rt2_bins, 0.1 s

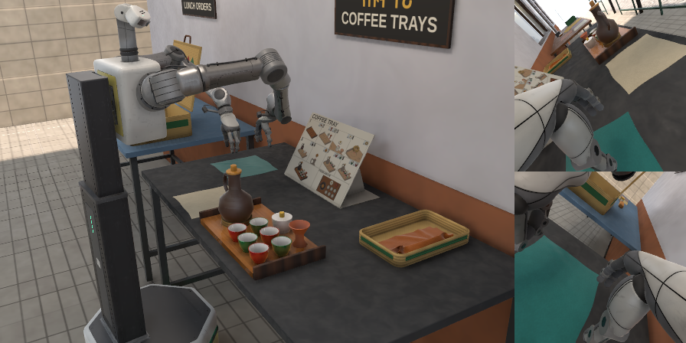R 650 40 122, 0 1 -100, 12 99 1, 78, tips 11 4 134, 26 98 135, 7 98 135, -11 43 71. L 486 66 123, 0 -1 -100, 13 99 -1, 79, tips 11 -3 134, 26 -99 135, 7 -98 136, -11 -43 71. Base. Camera -568 -1825 828, 50 79 -36, 84 -55 -4

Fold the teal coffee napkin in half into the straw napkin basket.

0 128 138 117 128 128 128 63 128 128 128 128 128 128 128 128 128 128 128 128 127 138 117 127 128 128 61 128 128 128 128 128 128 128 128 128 128 128 128 128 128 128
